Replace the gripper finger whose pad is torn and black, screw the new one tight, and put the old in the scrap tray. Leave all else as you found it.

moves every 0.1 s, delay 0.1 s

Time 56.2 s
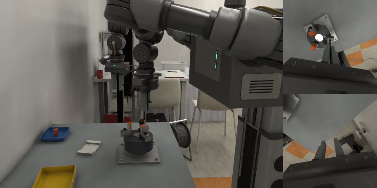C514 R470564531500600500411500546026e494471581 L501571471499600500559500581004e488481416

R501500497 L500487500
R505502486 L500474500
R510504472 L500467497e507471492
R515506456e475492465 L498474485e505472483
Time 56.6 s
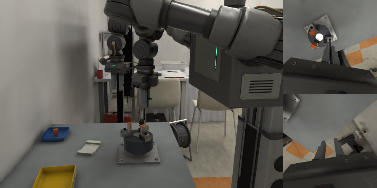C514 R470564529500600500411500546026e493471580 L501566472500600500559500581004e489478415

R518507445e470491453 L495487470e500481470
R521508439e468493444 L491497453e495492455
R522508438e469498440 L489498443
R524508440e473498437 L488498438
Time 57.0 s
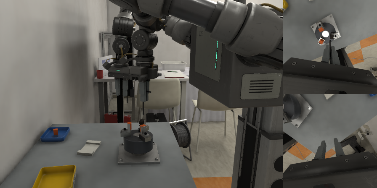C514 R477567510500600500411500546026e482468563 L500559462499600500559500581004e490470405

R527508443e477499434 L489497438e505487439
R532508446e482500432 L489497438e510485440
R537508449e487502431 L489496438e513489439
R540507455e493502433 L489498438e514498438
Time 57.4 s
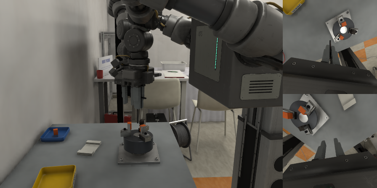C514 R487570488500600501411500546026e473468537 L495558438499600500559500580004e491466381

R538508462 L489498437e518500438
R525511477 L489498438e521502440
R512514491 L489497440e524503444
R502511500 L490497448e523503452
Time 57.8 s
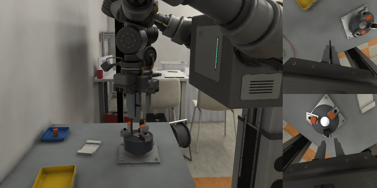C514 R501574473500600501411499546026e471469514 L491557414500600501559500580004e497465357

L492498459e519504465
R499501501 L495499476e511502481
hold
hold
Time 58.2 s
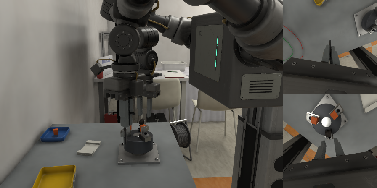C514 R501577473500600500411500546026e470472512 L488557397500600501559500581004e505467342

hold
hold
hold
R501508499
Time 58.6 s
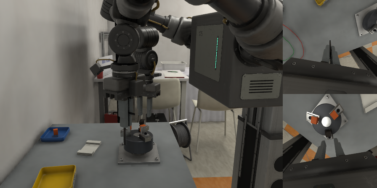C514 R501577473500600500411500546026e470472512 L488557397500600500559500580004e505467342

R500517500
R500521500
R499517500 L500500500500500499500
R500512500
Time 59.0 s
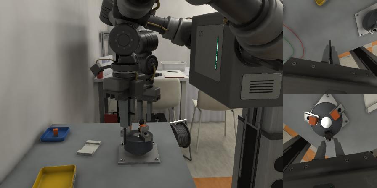C514 R501582473500600500411500546026e469477511 L488557397499600500559500581004e505467342

R501508500
R501504500
hold
hold
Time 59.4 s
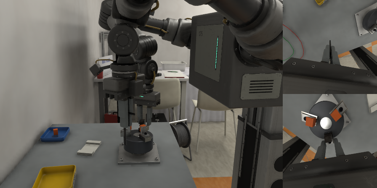C514 R501585473500600500411500546026e468481510 L488557397500600500559500581004e505467342

R500500500500500500474
hold
hold
hold
hold
